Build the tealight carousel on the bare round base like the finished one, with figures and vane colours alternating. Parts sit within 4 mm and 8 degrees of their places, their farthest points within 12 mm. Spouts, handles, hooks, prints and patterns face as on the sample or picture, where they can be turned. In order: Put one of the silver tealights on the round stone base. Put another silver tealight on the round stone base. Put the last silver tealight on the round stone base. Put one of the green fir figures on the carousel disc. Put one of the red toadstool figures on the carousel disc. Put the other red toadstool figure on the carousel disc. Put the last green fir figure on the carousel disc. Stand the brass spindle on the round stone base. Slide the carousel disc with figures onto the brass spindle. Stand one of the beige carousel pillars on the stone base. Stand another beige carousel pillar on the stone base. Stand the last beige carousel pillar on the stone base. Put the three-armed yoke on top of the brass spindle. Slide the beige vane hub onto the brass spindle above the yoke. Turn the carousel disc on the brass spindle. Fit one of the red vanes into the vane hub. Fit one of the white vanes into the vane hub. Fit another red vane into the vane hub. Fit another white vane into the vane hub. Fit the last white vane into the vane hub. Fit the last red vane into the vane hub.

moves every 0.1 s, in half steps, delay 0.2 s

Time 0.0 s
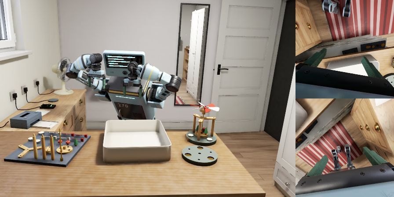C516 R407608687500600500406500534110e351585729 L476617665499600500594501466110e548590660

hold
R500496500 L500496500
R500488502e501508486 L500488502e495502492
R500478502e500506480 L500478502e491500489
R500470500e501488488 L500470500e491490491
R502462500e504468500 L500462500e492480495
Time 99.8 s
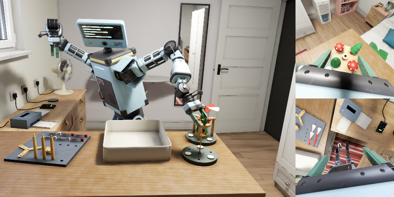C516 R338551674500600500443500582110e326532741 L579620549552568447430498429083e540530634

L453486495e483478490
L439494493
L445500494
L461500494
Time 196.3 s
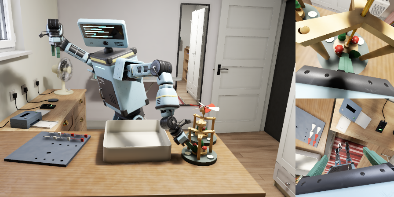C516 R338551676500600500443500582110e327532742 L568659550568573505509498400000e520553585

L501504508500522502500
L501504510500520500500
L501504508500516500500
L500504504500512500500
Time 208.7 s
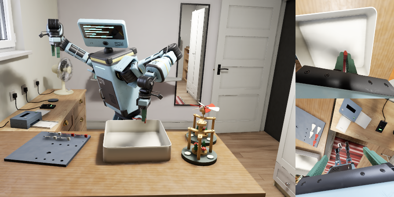C516 R339551676500600500443500582110e327532742 L501623564498600500480499402010e539534620

L622480478500502498500
L623480480500504498500
L623478480
L620478479500502500500
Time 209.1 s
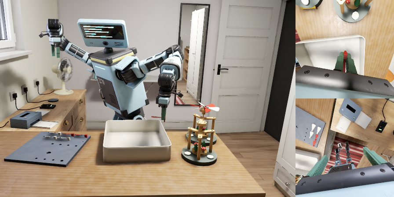C516 R339551676500600500443500582110e327532742 L528619560498600499478499402010e544536630

L618480479500504500500
L614480479
L595482483500502498500
L571488488
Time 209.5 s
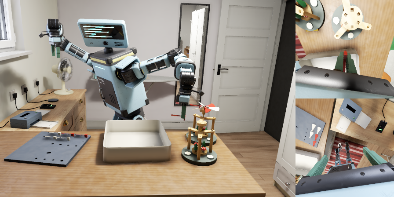C516 R339551676500600500443500582110e327532743 L554614555497600499476499403010e546541631

L547492491
L527494493
L512498497
L504500500
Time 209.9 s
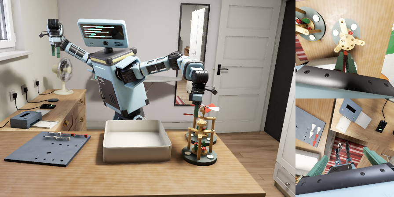C516 R339551676500600500443500582110e327532742 L568612553498600499475499403010e547545627

hold
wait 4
L500500498500498500500
L500500496500492500500
L499502494500484500500
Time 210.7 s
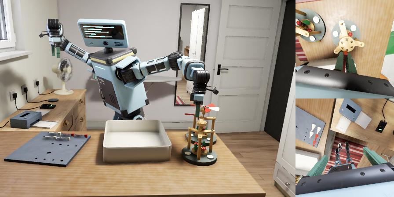C516 R339551676500600500443500582110e327532742 L569612553498600499475498403010e547546626

L499504494500476500500
L499504494500472500500
L501504492500472500500
L501506494500478500500
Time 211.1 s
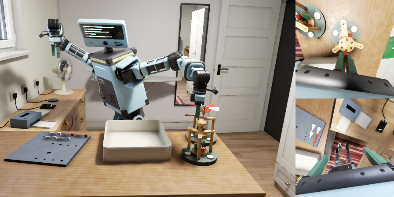C516 R339551676500600500443500582110e327532742 L569612552498600499489499401010e546546625

L500506496500486500500
L500506498500492500500
L500508500
L500510500
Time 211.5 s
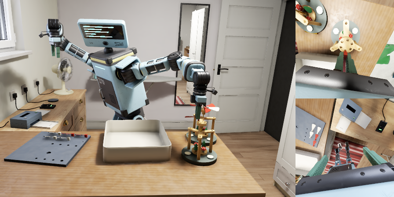C516 R339551676500600500443500582110e327532742 L569613550498600499504499400010e546546623

L500510500
L500508500
hold
hold
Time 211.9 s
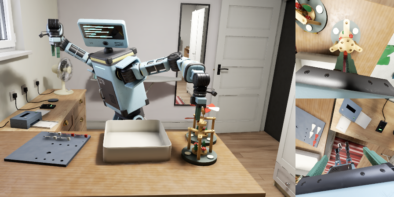C516 R339551676500600500443500582110e327532742 L569615550498600499504499400010e546547623

L500502502500506500500
L500502504500514500500
L500500504500520500500
L500500504500522500500
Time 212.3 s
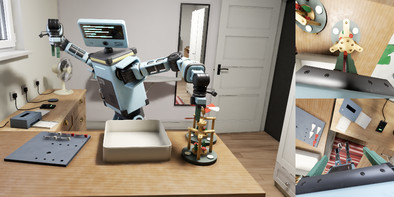C516 R339551676500600500443500582110e327532742 L569616551498600499501499400010e546547623

L500500504500524500500
L501500506500524500500
L500500504500520500500
L500500504500516500500
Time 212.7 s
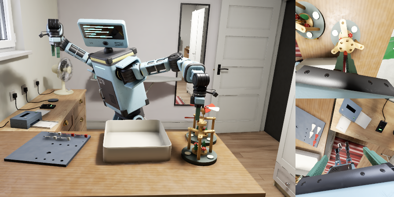C516 R339551676500600500443500582110e327532742 L569616552498600499484499401010e547548624

L500502502500510500500
hold
hold
hold
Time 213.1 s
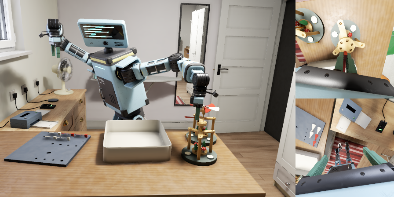C516 R339551676500600500443500582110e327532742 L569616552498600499474498403010e547548626

hold
L500504500
L500508500
L500512500
L500514500
L500516498
L502518498
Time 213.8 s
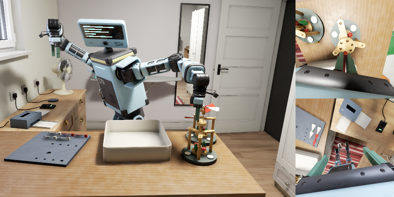C516 R338551676500600500443500582110e327532742 L569616552498600499474498403010e547549626

L502520500
L500520500
L500520500
hold
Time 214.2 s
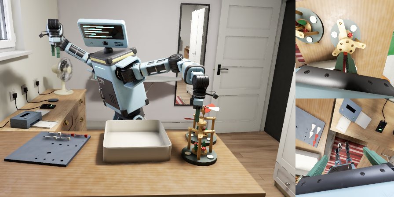C516 R338551676500600500443500582110e327532742 L569618552499600498475498403010e548549625

hold
hold
L502510498e497496494
L502502498
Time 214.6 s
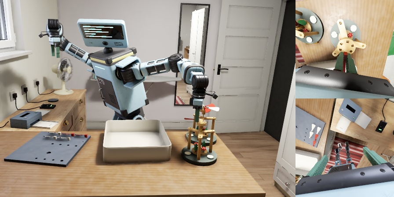C516 R338551676500600500443500582110e327532742 L569618553499600498475498403010e548549626

L502500498
L500500500500500500510
L498500500500500500504
hold
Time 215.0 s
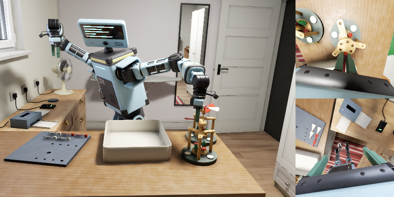C516 R339551675500600500443500582110e327532742 L569618552498600499474499403010e547548625

hold
hold
L500492500
L500480500
L500472500
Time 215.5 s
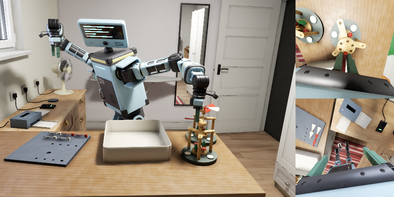C516 R339551676500600500443500582110e327532743 L569618552498600499474499403014e547548625

L498468500
L480460504
L456456507500500500515
L423476513500498500500
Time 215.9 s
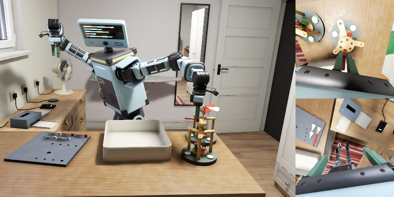C516 R339551676500600500443500582110e327532743 L569613552498600499474498403014e547546625

L395504518
L383522519500498500500
L383528519e489474511
L383530519500496502500
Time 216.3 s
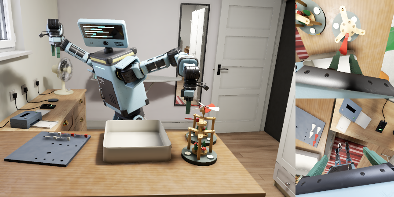C516 R339551676500600500443500582110e327532742 L554608555499600499475499403029e546540631

L381532519
L381530519500498500500
L381530519500498500500
L383530519
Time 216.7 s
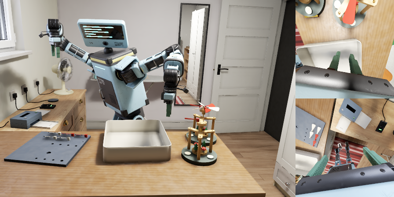C516 R339551676500600500443500582110e327532742 L528614559499600499477499403029e543535631

L383532519500498502500
L383532519
L383530519500496502500
L383530519
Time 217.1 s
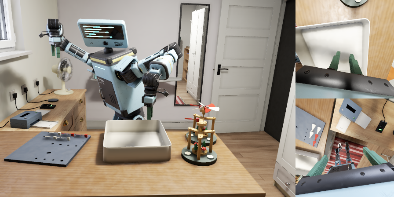C516 R339551676500600500443500582110e327532742 L502620563499600499479499402029e539533623

L381530519500498500500
L381530519500498500500
L383530519500496502500
L383532519500496502500
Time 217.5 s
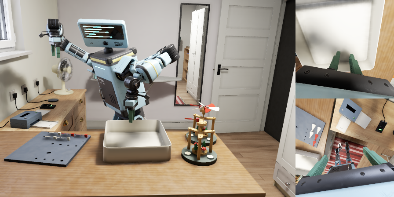C516 R339551676500600500443500582110e327532742 L476627568499600499480499402029e532536607

L385530519
L389528516500498500500
L393528516500496500500
L399528517500496502500
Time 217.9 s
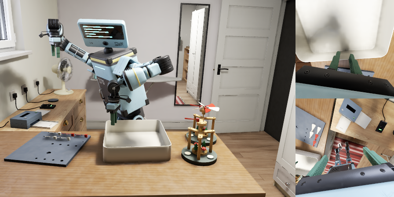C516 R339551676500600500443500582110e327532742 L451633572499600500482500402029e522552587

L401526517e419640463
L397526517500498500500e400618471
L387528519
L384530521500498500500
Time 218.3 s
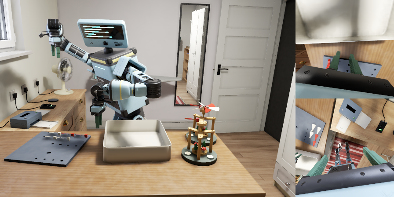C516 R339551675500600500443500582110e327532742 L429639576499600500485500401029e507583575

L384530521
L386530521498498500500
L392532520498498500500
L407532518500498502500
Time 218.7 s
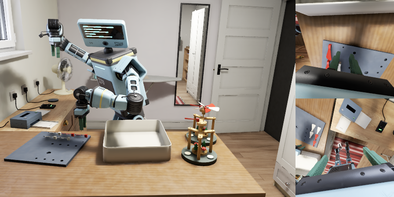C516 R339551676500600500443500582110e327532742 L404645580500600501486501401029e481603573

L435532513
L464528506
L486514502
L498504500
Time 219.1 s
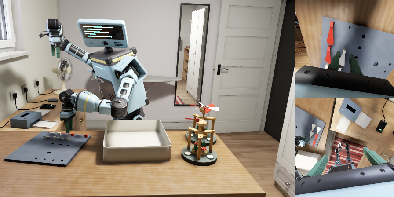C516 R338551676500600500443500582110e327532742 L385652583500600501488501401029e461611576

L500500500
hold
hold
hold
hold
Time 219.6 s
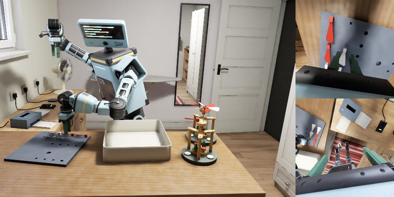C516 R339551676500600500443500582110e327532742 L383654583499600500488500401029e459612577

hold
L500514500
L500528500
L500538502
L500542502
L500536500500498500500
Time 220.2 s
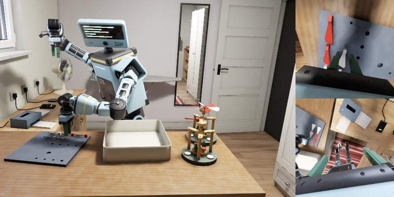C516 R339551676500600500443500582110e327532742 L383658583499600500488500401029e460613578

L502526500
L500514500
hold
L500500500
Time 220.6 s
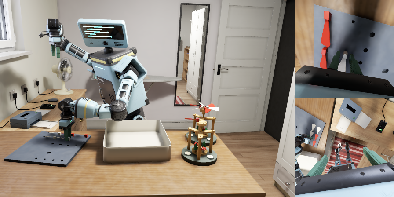C516 R339551676500600500443500582110e327532742 L383665584499600501488500401029e460616579

L500500500500500500471
hold
hold
hold
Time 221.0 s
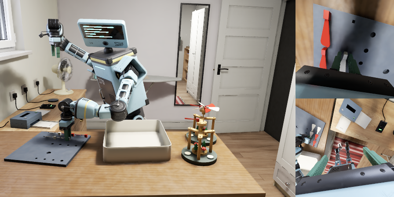C516 R339551676500600500443500582110e327532742 L383665584499600501488500401014e460616579

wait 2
L500480500
L502458500
L510436497500496500500
L528428495500488498500
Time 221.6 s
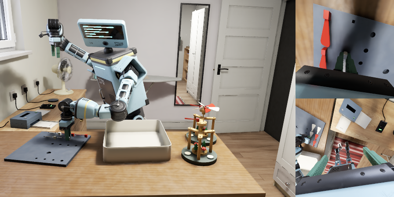C516 R339551675500600500443500582110e327532742 L383664584499600501488501401010e460616579

L557426490500474500500e549458474
L587430484500462500500e583440467
L608444480500454500500e606440476
L620460479502448500500e620444491
